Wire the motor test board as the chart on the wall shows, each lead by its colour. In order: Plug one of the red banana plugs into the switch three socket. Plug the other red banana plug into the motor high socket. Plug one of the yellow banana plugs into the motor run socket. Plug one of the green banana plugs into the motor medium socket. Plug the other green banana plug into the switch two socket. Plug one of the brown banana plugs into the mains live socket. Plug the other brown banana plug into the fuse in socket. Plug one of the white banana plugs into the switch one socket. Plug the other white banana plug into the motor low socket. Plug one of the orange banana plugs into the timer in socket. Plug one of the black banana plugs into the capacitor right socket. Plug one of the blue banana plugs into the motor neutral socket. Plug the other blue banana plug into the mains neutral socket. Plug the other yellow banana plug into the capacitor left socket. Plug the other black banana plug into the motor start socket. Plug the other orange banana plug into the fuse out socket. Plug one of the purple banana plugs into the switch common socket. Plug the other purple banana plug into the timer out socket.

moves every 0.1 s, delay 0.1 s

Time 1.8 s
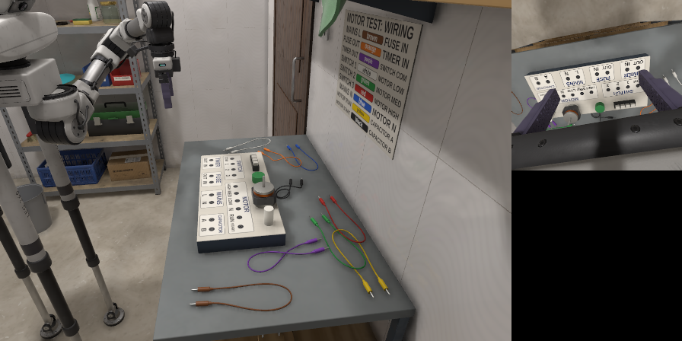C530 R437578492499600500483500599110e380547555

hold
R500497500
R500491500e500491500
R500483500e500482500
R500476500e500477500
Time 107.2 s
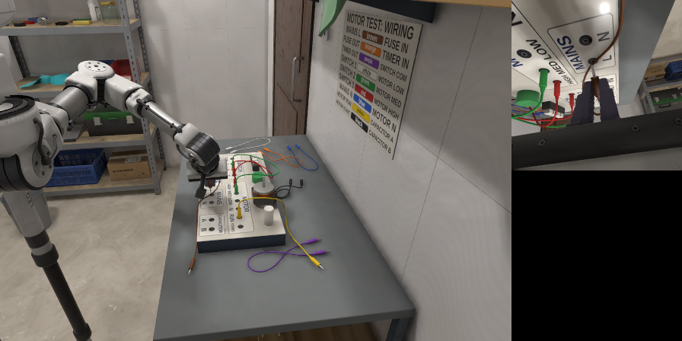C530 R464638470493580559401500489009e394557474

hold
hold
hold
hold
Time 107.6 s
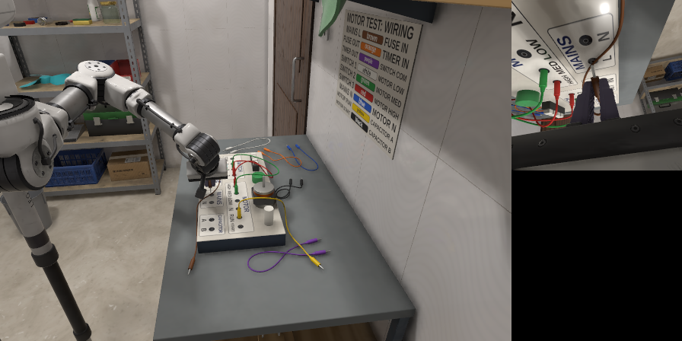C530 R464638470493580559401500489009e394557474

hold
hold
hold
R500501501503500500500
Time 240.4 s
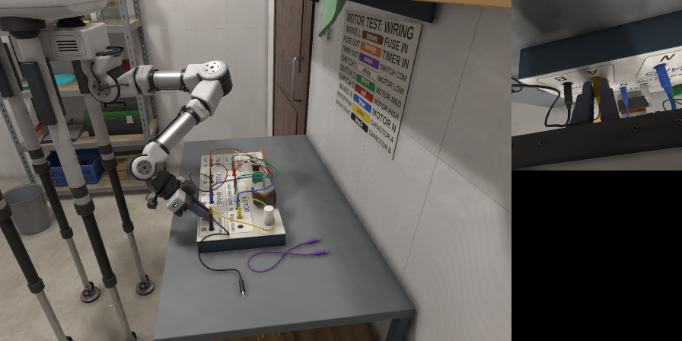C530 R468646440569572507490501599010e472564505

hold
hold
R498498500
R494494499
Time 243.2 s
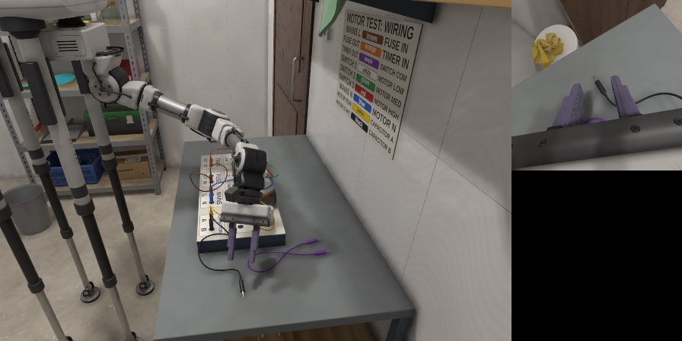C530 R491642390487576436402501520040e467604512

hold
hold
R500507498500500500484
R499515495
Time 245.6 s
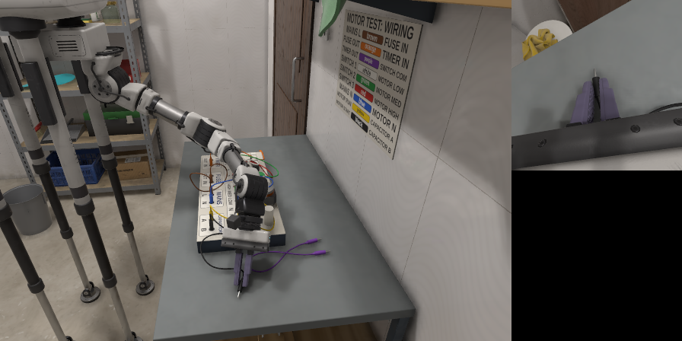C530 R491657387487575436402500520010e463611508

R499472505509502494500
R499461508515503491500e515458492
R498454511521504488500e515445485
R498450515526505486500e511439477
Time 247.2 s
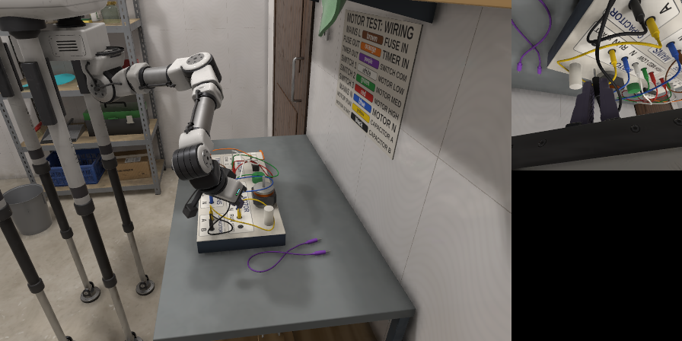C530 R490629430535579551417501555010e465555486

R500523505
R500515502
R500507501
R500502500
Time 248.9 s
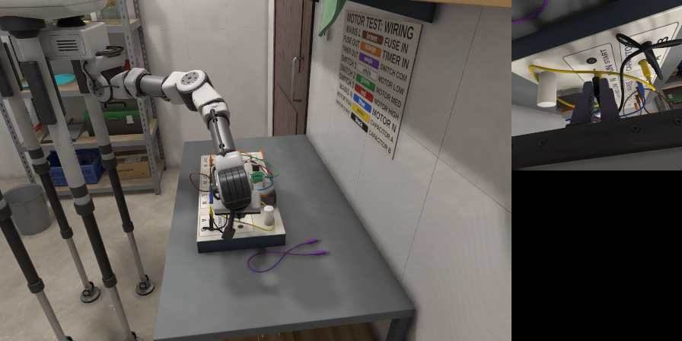C530 R490638432498578562400500496010e461565476

hold
hold
R500502500501500500500
R501505500
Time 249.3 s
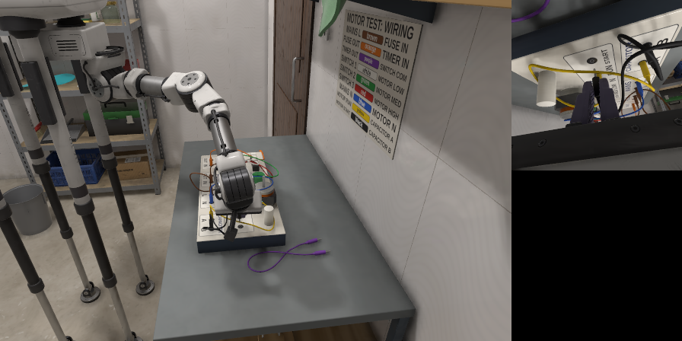C530 R490638432497578562400500496010e461565476

R501508500501500500500
R500508500501500500500
R500507499
R500505499
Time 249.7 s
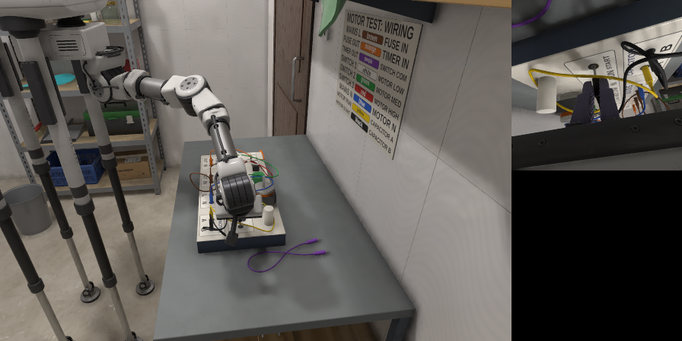C530 R490641431497577564400500495010e460568474

R500505500
R500504501
R500503500e499499498
hold
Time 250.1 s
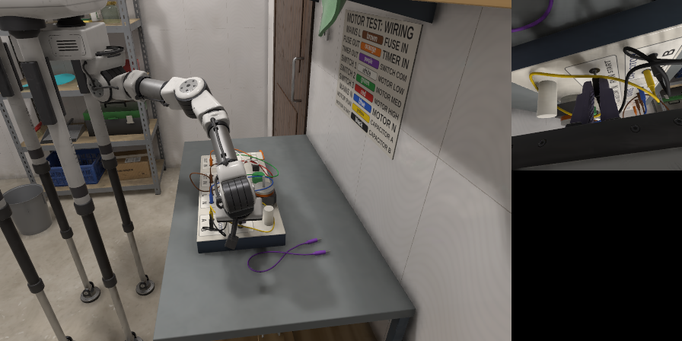C530 R490642431497577564400500495010e460569474

hold
hold
R500506500
R500511500
R500514500
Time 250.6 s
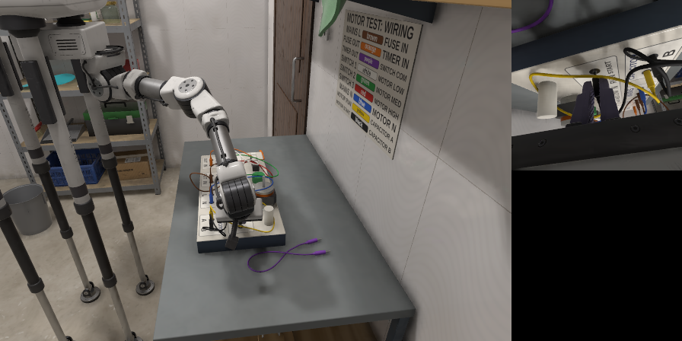C530 R490643431497577564400500495010e460569473

R500514500
R500513500
hold
hold
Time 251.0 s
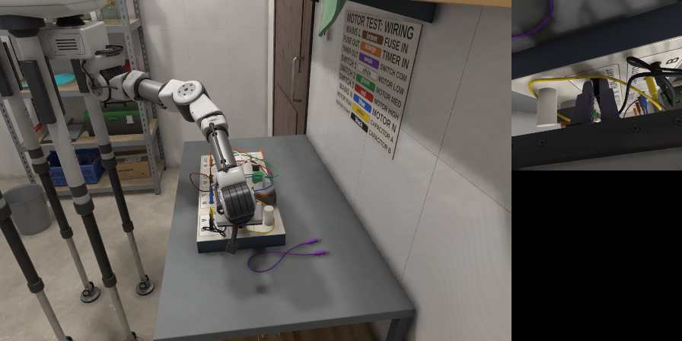C530 R490645431497576564400500495010e459571472

R500505500
R500502500
R500500500
R500499500
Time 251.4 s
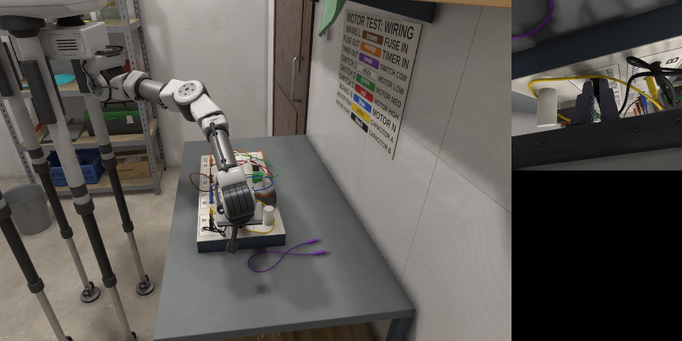C530 R490645431497577564400500495010e459571472

hold
hold
hold
R500499500500500500510
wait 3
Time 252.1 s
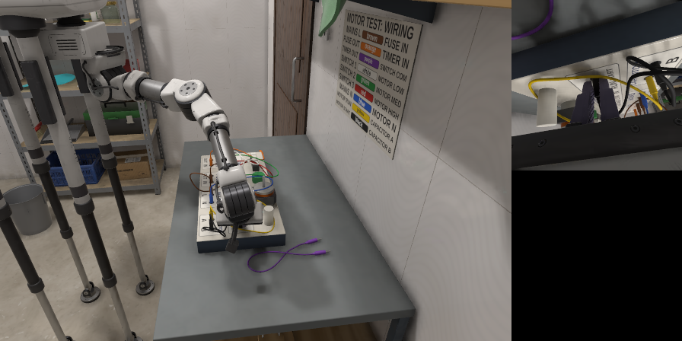C530 R490645431497577564400500495010e460571473

hold
hold
R500499499
R500495496
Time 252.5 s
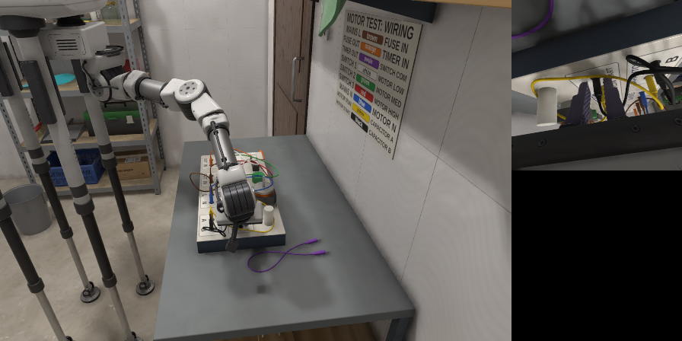C530 R490645431497577564400500495020e460570473

R500490492
R500482485
R500473480
R500464479500501500500
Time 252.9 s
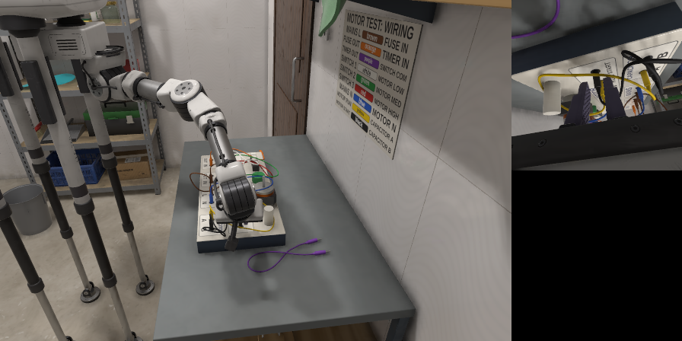C530 R490639427497577563400500495020e458570470

R500459483500503500500e487483482
R499460493500507500500e497475497
R496464502500513500500e506466514
R494473511500522500500e510454527
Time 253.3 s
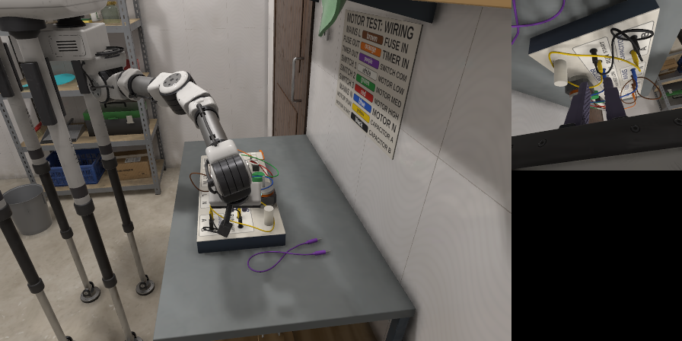C530 R490623421502577563400500503020e453563464

R491481518501528500500e510451534
R489486522501531499500
R489489522500533500500
R490491520500531500500
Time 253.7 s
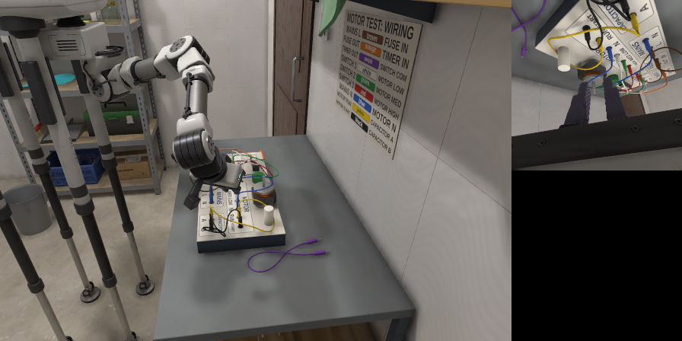C530 R486615429528577558410500543020e458543478

R492491518500526500500
R494494513500519500500e504487526
R496497508501512500500e504497517
R498499503
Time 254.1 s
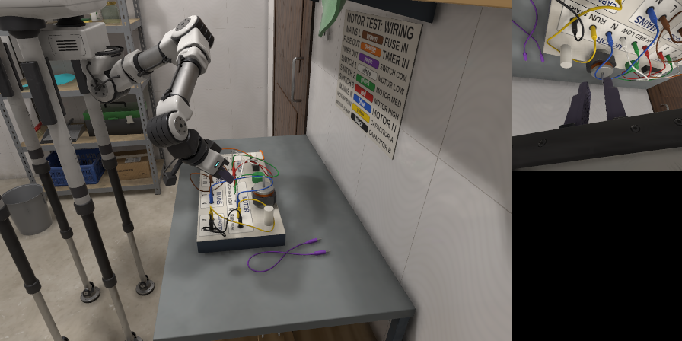C530 R483612436546577544430501572020e460533493

R499499501500501501500
hold
R500500500500500500500
R500501500 B500499500
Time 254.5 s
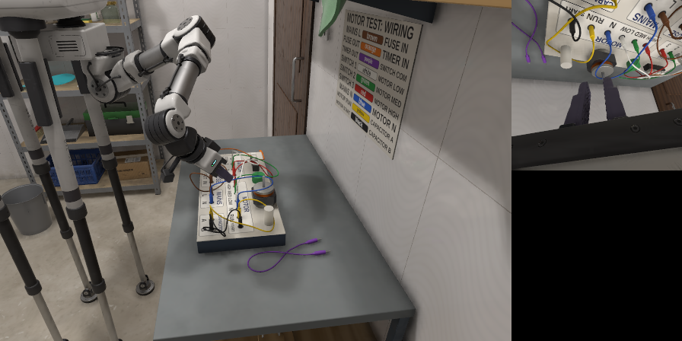C530 R483611436547577543432500574020e461533495

B497495500
B491488500
B484480500
B479472500
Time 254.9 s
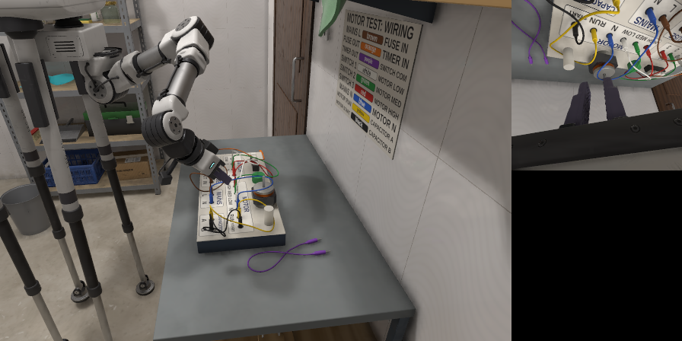C530 R481612433547577543432500574020e459533492

B475466500
B472463501
B472462501
B473463500
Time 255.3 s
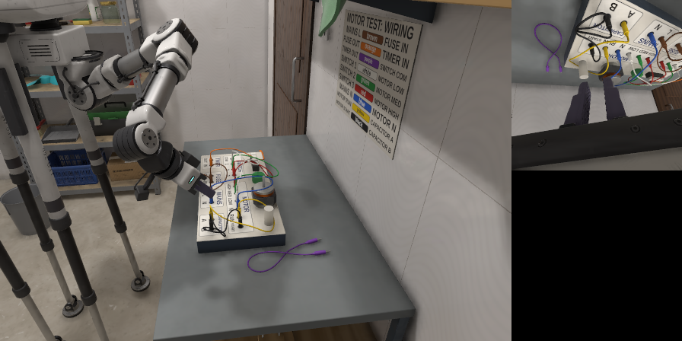C530 R472612417547577543432500574020e451533478

B475467500
B479473500
B485480500
B492488500
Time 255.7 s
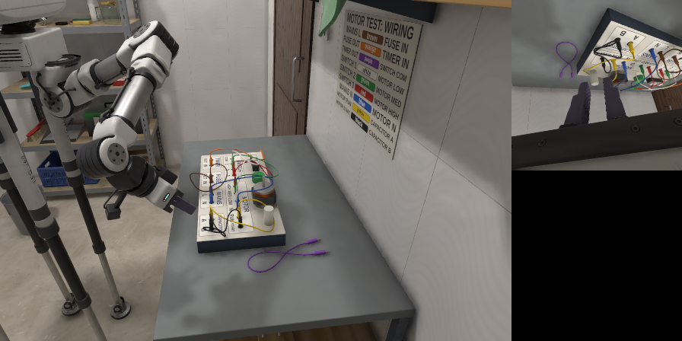C530 R463611403547577543432500574020e441533462

hold
hold
hold
hold
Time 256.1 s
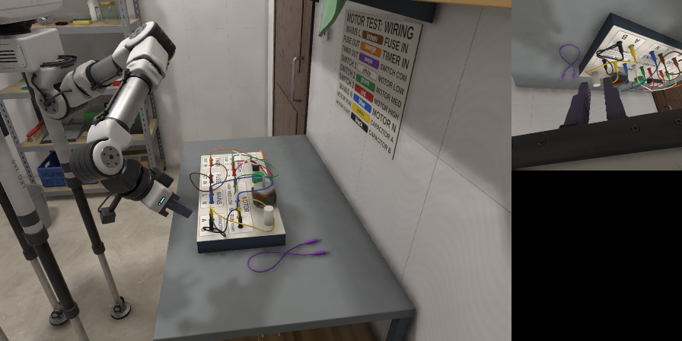C530 R462611401547577543432500574020e440533459

hold
hold
hold
R501500506502502502520e505506507
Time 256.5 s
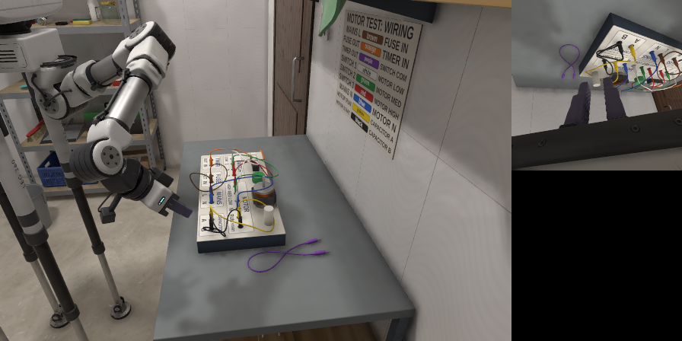C530 R462611401547577543432500574020e440533459

R504500514504504505500e509510516
R508501526506507508500e509506525
R511501537508510511500e507499533
R513501549510512514500e505494541
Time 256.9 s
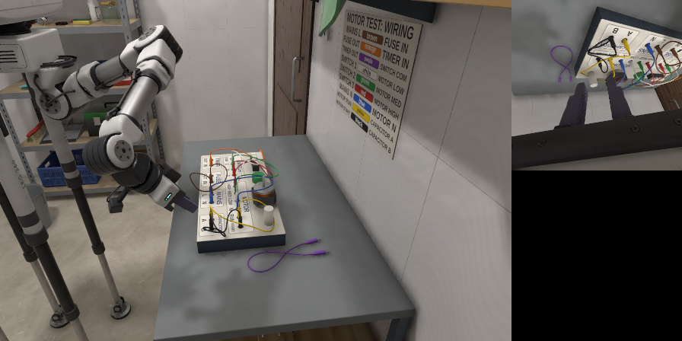C530 R464612409544578545439489578035e443535465

R515502557512513515500e504496548
R517503561511513516500e505507554
R517504562510513516500
R517504563510513516500
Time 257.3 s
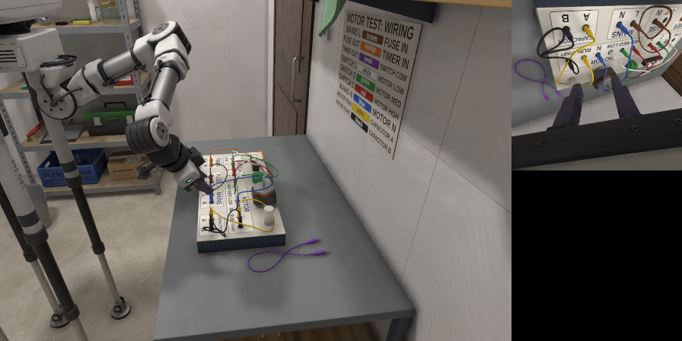C530 R471613433534580550460464584040e445535485

R517503562509513515500e491496547
R517503562509513516500e488495544
R517503562508513516500e487499543
R518504561507513517500e488510546
